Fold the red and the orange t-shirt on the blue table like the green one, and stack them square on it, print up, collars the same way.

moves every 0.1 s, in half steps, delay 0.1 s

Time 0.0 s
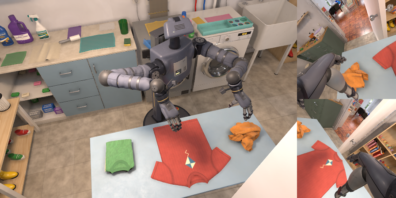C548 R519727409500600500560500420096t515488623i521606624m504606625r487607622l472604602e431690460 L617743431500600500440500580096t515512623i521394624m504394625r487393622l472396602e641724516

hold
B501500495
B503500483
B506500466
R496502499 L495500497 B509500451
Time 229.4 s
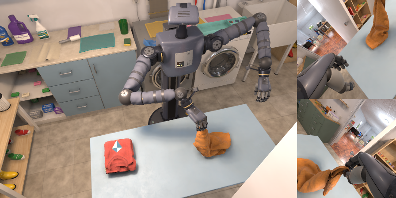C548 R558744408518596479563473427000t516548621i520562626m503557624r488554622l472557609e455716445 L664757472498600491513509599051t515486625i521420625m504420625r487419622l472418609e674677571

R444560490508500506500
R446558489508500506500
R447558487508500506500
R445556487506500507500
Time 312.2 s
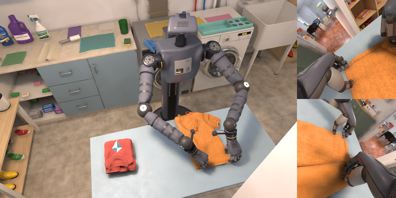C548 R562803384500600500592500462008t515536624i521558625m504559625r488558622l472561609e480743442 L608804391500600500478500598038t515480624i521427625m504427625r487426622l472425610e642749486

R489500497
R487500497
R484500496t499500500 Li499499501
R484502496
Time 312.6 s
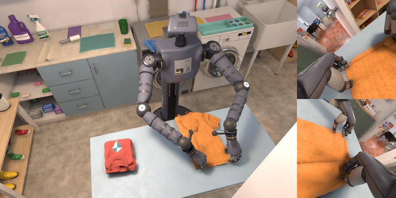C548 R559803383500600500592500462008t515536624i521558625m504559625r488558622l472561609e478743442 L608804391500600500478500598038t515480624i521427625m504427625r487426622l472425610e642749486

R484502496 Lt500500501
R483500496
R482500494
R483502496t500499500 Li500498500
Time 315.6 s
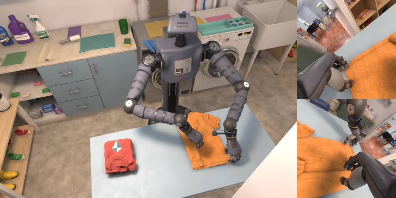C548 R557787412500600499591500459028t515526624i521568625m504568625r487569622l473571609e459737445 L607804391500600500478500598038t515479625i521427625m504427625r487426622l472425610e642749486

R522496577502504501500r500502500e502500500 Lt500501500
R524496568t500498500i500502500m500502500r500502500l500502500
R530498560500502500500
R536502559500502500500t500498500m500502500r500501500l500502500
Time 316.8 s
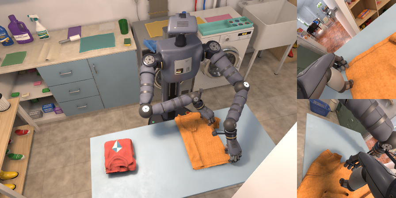C548 R584788453500600500588500453037t515521624i521573625m504573625r487573622l473575609e482746442 L607804391500600500478500598038t515480624i521427625m504427625r487426622l472425610e642749486

R546510534 Lt500500501i500500501
R539512525
R534514518
R531518515
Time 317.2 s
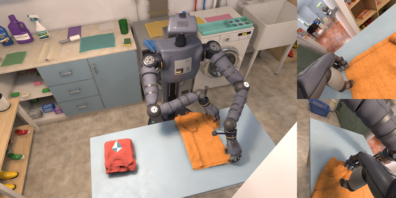C548 R594791460500600500587500451037t515521624i521573625m504573625r487574622l473576609e496750444 L607804391500600500478500598038t515480625i521427626m504427625r487426622l472425610e642749486

R528524512 Li500499500
R523528511e525508508
R521530509
R518528508 Li500499499
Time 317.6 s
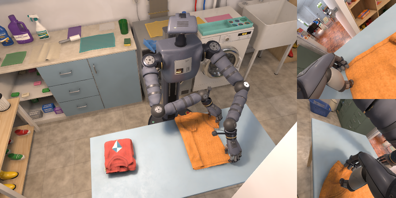C548 R599796462500600500587500451037t515521624i521573625m504573625r487574622l473576609e501752446 L607804391500600500478500598038t515480625i521427626m504427625r487426622l472425610e642749486

R514528507
R509524504
R504520501 Lt500500499i500499500
R502518500
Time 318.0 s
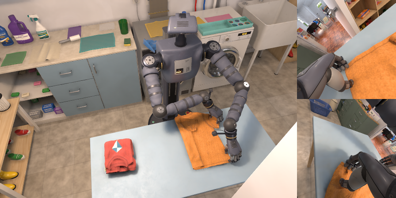C548 R602802463500600501587500451037t515521624i521573625m504573625r487574622l473576609e503755448 L607804391500600500478500598038t515479625i521427625m504427625r487426622l472425610e642749486

R502516500
R500512500
R500508500 Lt500497500i500501500r500505500l500504500
Rm500501501 Lt500493500i500503500m500502500
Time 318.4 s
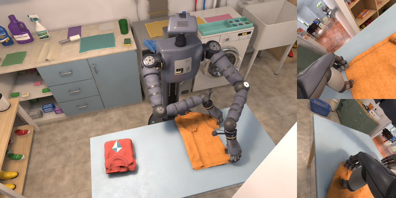C548 R602804463501600500587500451037t515521624i521573625m504572624r487574622l473576609e503756449 L607804391500600500478500598038t515480624i521427625m504427625r487426622l472425610e642749486

hold
R498506500500500502500 Li500503500m500502500r500502500l500502500
Rm499502501 Lm500502500r500503500l500503500
Lt500499500l500503500
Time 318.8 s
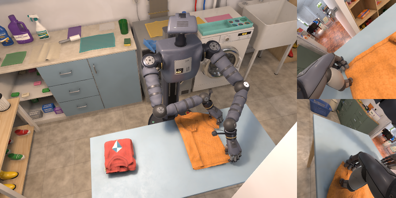C548 R602804463500600500587500451037t515521624i521573625m504572625r487574622l473576609e503756449 L607804392500600500478500598030t515474624i521429625m504429625r487431622l472429610e642749486

Ri499501500 Lt500501500r500503500l500503500
Rt501500501m500502502 Lm500501500
Rt501500500m500501501r500496500l500496500
Rt501506499i500497500m500499500r500494500l500494500 L500504502t500501500r500498500l500499500
R496506501t501513497i500493499m500497499 L499504504i500499500m500499500r500496500l500497500
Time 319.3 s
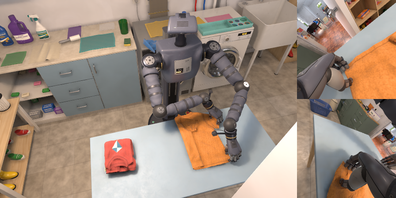C548 R602804463500600500587500451037t515521625i520573625m504572625r487573622l473575609e504756449 L607804391500600500478500598029t515474624i521430625m504430625r487435622l472432610e642749486

R494506501t502521495i500489498m500495499 Lt500497500i500501500m500501500r500499500l501500500
R492506502t502524493i500486497m501493499r500498500l500498500 L499504504t501492499i500504500m500502500r500501500
R492504502t502519494i500488497m501493499r500497500l500497500 L500504506t501484496i500508499m500504499
Ri500491498m500493499r500495500l500495500 Lt502477492i500512497m500507498r500502500l500502500
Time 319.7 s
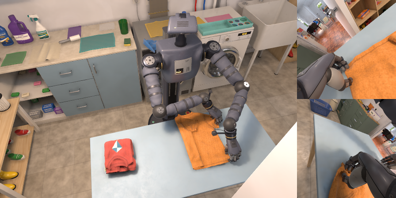C548 R601804464500600500587500451009t517541620i520562623m504567624r487568622l472570609e503757449 L607804392500600500478500598026t515472624i521430625m504431625r487433622l473432610e642749486

R496502501t500506498m500495500r500495500l500495500 L499502504t502480493i499512497m500507498r500503500l500503500
R494502501t500505499r500495500l500495500 L499502504t501487495i499509498m500506499r500504500
R495502503i500494499m500497500r500496500l500496500 L499500504i500507498m500504499r500504500l500503500
R495502503t500506498i500493498m500496500r500497500l500497500 L499500504t501491497i500509498m500504500r500504500l500503500
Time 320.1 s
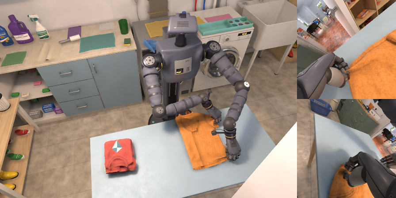C548 R601804464500600500587500451001t517544619i521560623m504562623r487562622l472564609e502757449 L607804393500600500478500598000t516454619i520439623m504439623r487436622l473435610e643750487

R495504503i500492498r500497500l500498500 Lm500504500r500503500l500504500
R495504503t501510496i500490497m500495499l500498500 L499502502t501489496i499511497r500503500
R495504503t501512495i499489497m500495499r500498500 L499502504t501488495i499512496m500505499r500503500l500503500
R494504501t501515494i499488496m500494499l500498500 L499502504t502487494i500513496l500503500
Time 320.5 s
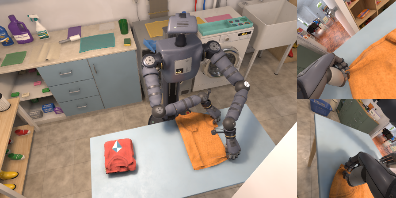C548 R600804465500600500587500451000t517544620i521559624m504560624r487558622l472560609e502757449 L607804394500600500478500598000t517453619i521439624m504441624r487441622l473439610e643750487

R494504501t501517492i499486495m500494498r500498500l500498500 L499502504t502485493i500514495m501506498r500502500
R494504501t502518492i500485495r500498500l500498500 L499502504i500515495r500502500
R494504501t502518491m501494498r500498500l500498500 Lt502484492i499516495l500501500
R495504503t502519491i499484494r500498500 L499502502m500506498l500501500
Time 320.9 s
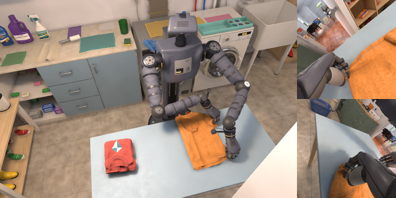C548 R599804465500600500587500451000t517545621i521559625m504558624r487556622l472558609e501757449 L607804395500600500478500598000t517453620i521439625m504443624r487444622l473442610e644750488

Rm500493498l500498500 Lt501483492r500501500l500502500
Ri499483494r500498500 Lt502482491i499517494m500506498r500502500
Lm500506498l500502500
Rt501520490i499482493 Lt502481490m500507497r500502500
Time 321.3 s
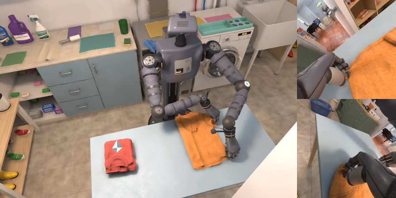C548 R598804465500600500587500451000t517545621i521559625m504556624r487554622l472556609e501757449 L607804395500600500478500598000t517453620i521439625m504444624r487445622l473443610e644750488

Rm501494498r500498499l500499500 Li498518493
Ll500501500
Rt502521490
Ri500482493 L500504500
R498502499l501499500 L500502500
R498496499 L500496500501500498500
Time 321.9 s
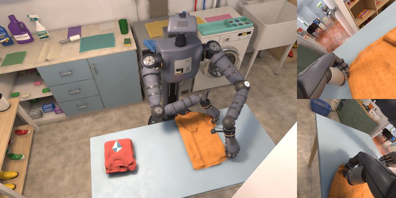C548 R598804465500600500587500451000t517545621i520559626m504555624r487553621l472555609e501757449 L606804395500600500478500598000t516453621i520439626m503445624r487447622l472445610e644750488

R496488499m500493497 L500490500502500493500
R494480500500498500500r500499500 L498484499502500491500
R492478500 L495482497502500491500
R490480501500498500500t502521489i499481492 L496482499502500491500
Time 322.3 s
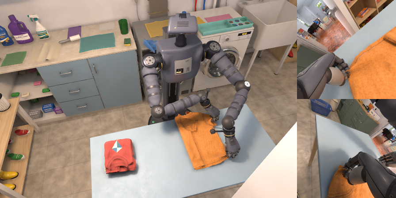C548 R598802465500600500588500452000t517545621i521559626m504555624r487552621l473554609e500756448 L607802395504600501478500598000t516453621i520439626m503445624r487447622l472445610e643749487

R489480499e491484490 L498484499501500489500
R487480497e489482488 L497484497501500489500
R481480497500498500500 L495484497503500487500
R476480496 L493484498503500487500
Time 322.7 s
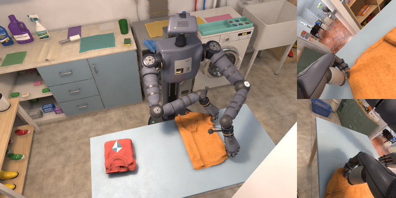C548 R595797465500600500588500453000t517545621i520559626m504555624r487552622l473554609e497753446 L606798395513599503478500598000t516453621i520439626m503445624r487447622l472445610e641746484

R474480494 L493484498502500485500
R470480495 L493486496504500484500
R468482496 L491486496504500484500
R466484494500498500500 L493488496504500484500
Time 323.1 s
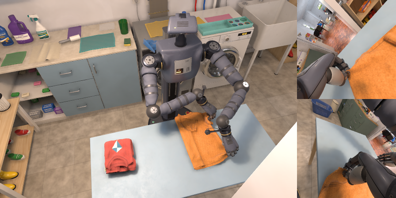C548 R590793464500600500588500453000t517545621i520559626m504555624r487552622l473554609e492751445 L605795394522597505478500598000t516453621i520440626m503445624r487447622l472445610e638744481

R465486492 L491490496502500485500
R467490494 L491492496502500485500
R469494493 L488492495502500485500
R470498495 L488494495504500484500
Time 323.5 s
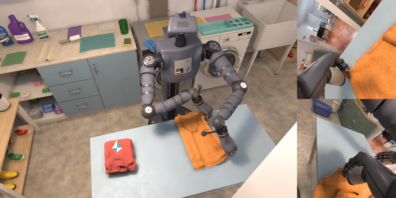C548 R581790462500600500589500454000t517545621i520559626m504555624r487552622l473554609e483749444 L604793393534594508478500598000t516453621i520440626m503445624r487447622l472445610e631742477

R468500496500500502500 L489496497504500484500
R468502496 L486498495502500485500
R469504493 L486498495502500485500
R470506495e463492501 L486498495503500487500
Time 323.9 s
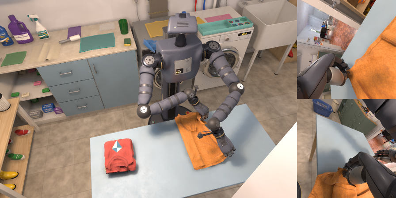C548 R576790461500600500589500454000t517545621i520559626m504555624r487553622l473554609e478748444 L601792393543590510478500598000t516453621i520440626m503445624r487447622l472445610e626741474

R470506495 L486498495503500487500
R470504497 L486500493503500487500
R472506497 L484500496501500487500
R474506496 L484502496501500489500
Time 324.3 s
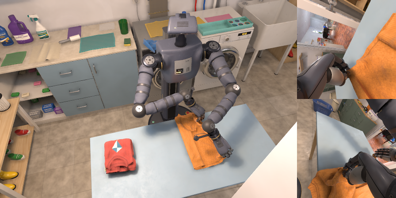C548 R569791460500600500589500454000t517545621i520559626m504555624r487553622l473554609e470747445 L599792391552584512478500598000t516453621i520440626m503445624r487447622l472445610e620740472

R477508498 L486502495501500489500
R479510497 L488504495501500489500
R478512495 L486504495501500489500
R479514497 L484506496502500491500
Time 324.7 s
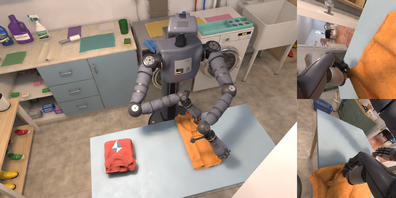C548 R564793459500600500589500454000t517545621i520559626m504555624r487554622l473554609e464747447 L596792390559580513478500598000t516453621i520440626m503445624r487447622l472445610e613740470

R479516497 L486506495502500491500
R481516499 L486506495502500491500
R483516498 L487506497502500493500
Rr501497499
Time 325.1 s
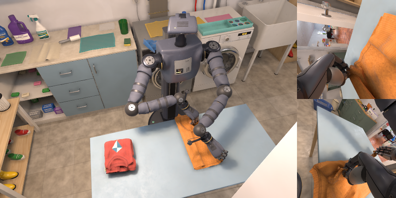C548 R560796458500600500589500454000t517545621i520559626m504555624r487554622l473554609e459748449 L593793390564575515478500597000t516453621i520440626m503445624r487447622l472445610e606740469

hold
L502500500
hold
hold
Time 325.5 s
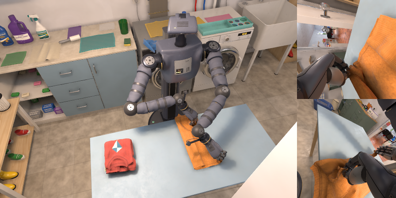C548 R558797458500600500589500454000t517545621i520559626m504555624r487554623l473554609e458748450 L592793390565574515478500597000t516453621i520440626m503445624r487447622l472445610e603740469

R502502501 L498502499
R505502503 L497504497
R507502502 L497504497
R507502502 L497502497
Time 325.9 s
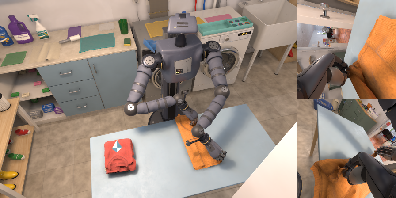C548 R559797458500600500589500454000t517545621i520559626m504555624r487554622l473554609e458748450 L591794389565574515478500597000t516453621i520440626m503445624r487447622l472445610e603740469

R507502502 L497502497
R507502502 L497502497
R509502502 L497504497
R509502502 L497504497
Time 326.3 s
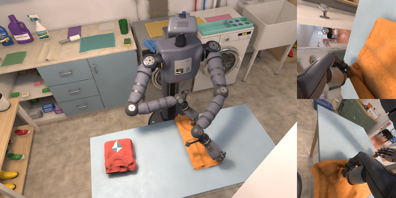C548 R560798458500600500589500454000t517545621i520559626m504555624r487554622l473554609e460749449 L591795389565574515478500597000t516453621i520440626m503445624r487447622l472445610e601740469

R507502502 L495502497
R507502502 L495502495
R507502502 L497502497
R507502502 L497504497
